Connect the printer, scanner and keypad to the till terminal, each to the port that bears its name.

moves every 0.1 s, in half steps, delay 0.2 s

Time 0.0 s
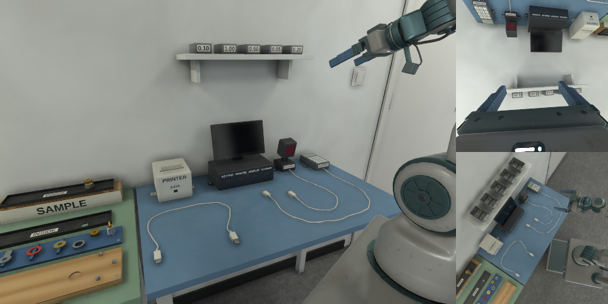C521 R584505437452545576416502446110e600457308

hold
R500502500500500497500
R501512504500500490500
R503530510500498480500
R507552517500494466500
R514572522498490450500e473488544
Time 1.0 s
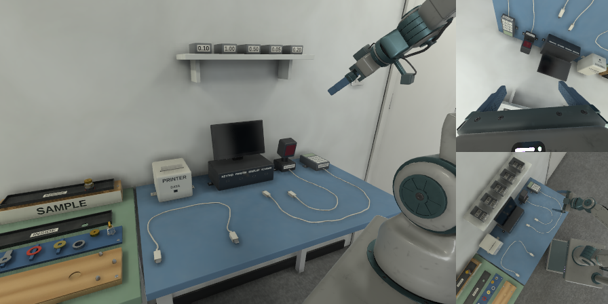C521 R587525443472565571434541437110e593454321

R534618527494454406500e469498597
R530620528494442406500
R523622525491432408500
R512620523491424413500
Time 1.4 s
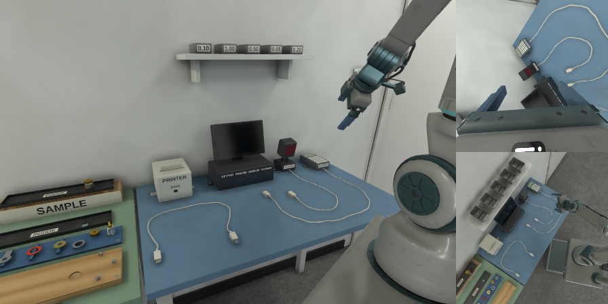C521 R594550449498577564497564423110e586453341

R498618521492418420500
R487616517493416429500
R464610511496412439500
R448604503498414450500
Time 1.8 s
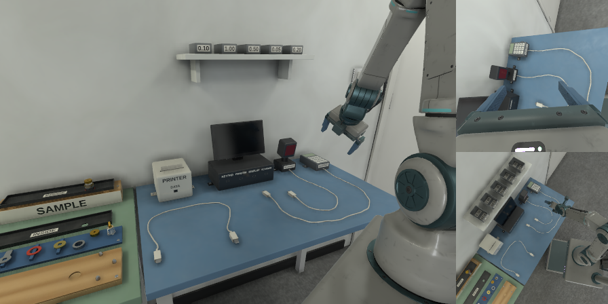C521 R595575454508578561572538442110e586458365

R440596496501418460500e519546588
R431584490503422470500e529548578
R431570486506430478500e532546568
R433556482509438486500e529544558
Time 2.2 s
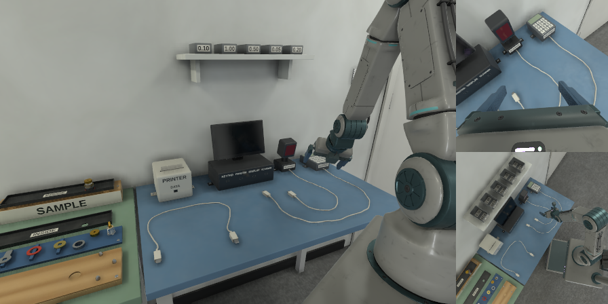C521 R582596453494578563599510497110e589468384

R437542481511450492500e528540546
R446530483509460496500e523532535
R459520485508470497500e518524524
R476512490504482499500e513516515
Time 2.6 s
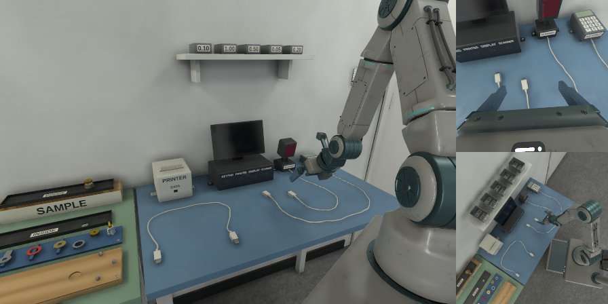C521 R569606450475574562593501536110e594477395

R489504495503492500500
hold
hold
R498502501500500500460
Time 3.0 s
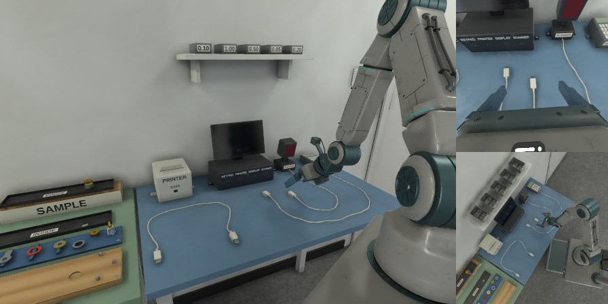C521 R565607448470573562590500544110e596479397

R496516508500500500460
R492532516500500500460
R490548524500500500467
R488556528
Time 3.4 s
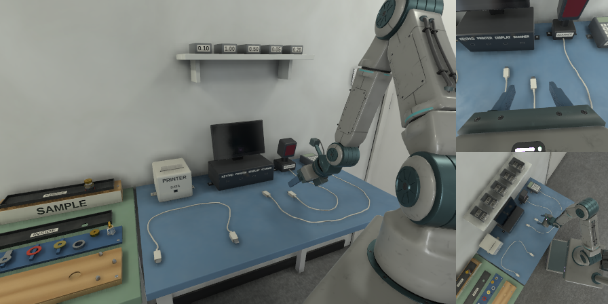C521 R564611450470573562590500544061e595482400

R487556527
R486546522
R493532515
R496520508
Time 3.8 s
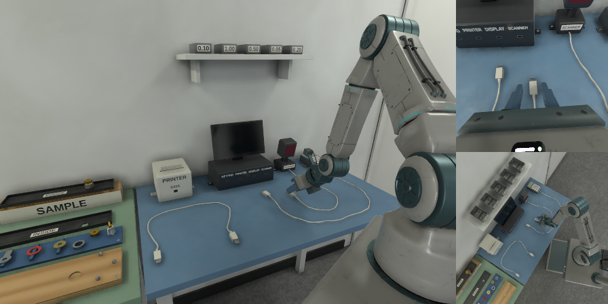C521 R562622455470573562590500544038e593492409

R498508504
hold
hold
hold
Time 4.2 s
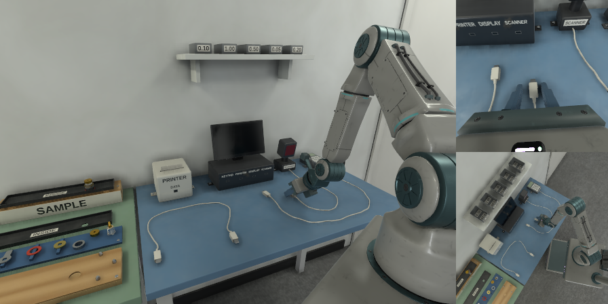C521 R561624456470573562590500544038e593495411

R500500500498500501462
hold
R500500500500500500500
R500500500
R500498500
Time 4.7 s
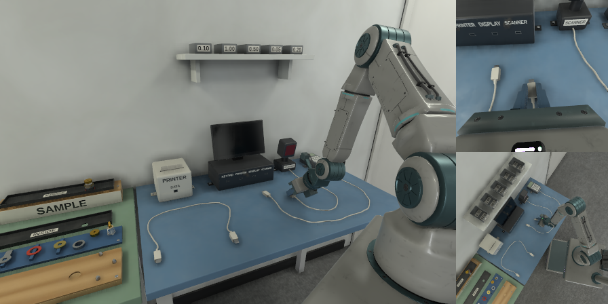C521 R561624456470573561590500544017e593495411

R500482500
R497466502
R475458513500502500500
R452462529500506500500
